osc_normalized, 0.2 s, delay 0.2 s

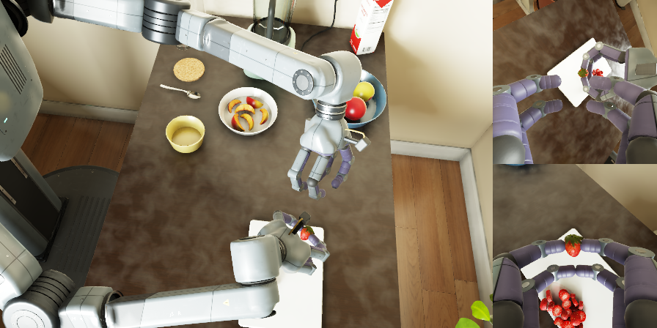R 798 -162 103, 41 48 -77, 78 -62 3, 19, tips 22 -21 156, 22 17 156, -22 9 153, -22 -8 153. L 816 -81 206, 4 -52 -85, -59 -70 40, 40, tips 22 30 156, 22 -29 156, -22 -29 156, -22 29 156. Camera 688 -554 1068, -4 51 -86, 99 12 2

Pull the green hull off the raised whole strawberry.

[-0.042, 0.074, 0.049, 0.127, -0.090, -0.004, 0.95, 0.000, 0.000, 0.000, 0.000, -0.006, -0.001, 0.000, -0.008, -0.001, 0.000, 0.000, 0.000, -0.012, -0.079, -0.039, 0.005, -0.003, 0.007, 0.47, 0.000, 0.000, 0.000, 0.000, 0.000, 0.000, 0.000, 0.000, 0.000, 0.000, 0.000, 0.000]
